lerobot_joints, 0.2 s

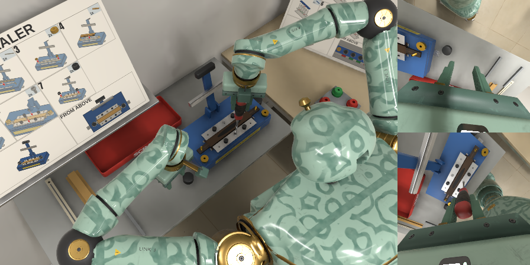R joints 148 13 -116 103 -70 87 84, 411 -25 231, -1 0 -100, -61 -80 0, 29. L joints 121 61 -98 136 -111 109 -124, 359 231 142, 1 0 -100, -28 96 0, 44. Torso joints 267. Base. Camera 1 392 1096, 41 -27 -87, -55 -83 1
{"right_j1.pos": 147.9, "right_j2.pos": 13.0, "right_j3.pos": -115.6, "right_j4.pos": 102.5, "right_j5.pos": -70.2, "right_j6.pos": 86.5, "right_j7.pos": 83.5, "right_grip.pos": 26, "left_j1.pos": 121.4, "left_j2.pos": 60.8, "left_j3.pos": -98.3, "left_j4.pos": 136.1, "left_j5.pos": -111.3, "left_j6.pos": 109.1, "left_j7.pos": -124.1, "left_grip.pos": 40, "t1.pos": 267.5, "forward.pos": 0.0, "left.pos": 0.0, "turn_left.pos": 0.0}

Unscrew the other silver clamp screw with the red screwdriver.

{"right_j1.pos": 145.2, "right_j2.pos": 13.7, "right_j3.pos": -113.0, "right_j4.pos": 102.1, "right_j5.pos": -73.8, "right_j6.pos": 89.6, "right_j7.pos": 52.6, "right_grip.pos": 0, "left_j1.pos": 121.4, "left_j2.pos": 60.7, "left_j3.pos": -98.2, "left_j4.pos": 136.0, "left_j5.pos": -111.3, "left_j6.pos": 109.2, "left_j7.pos": -124.1, "left_grip.pos": 40, "t1.pos": 267.3, "forward.pos": 0.0, "left.pos": -0.1, "turn_left.pos": 0.0}
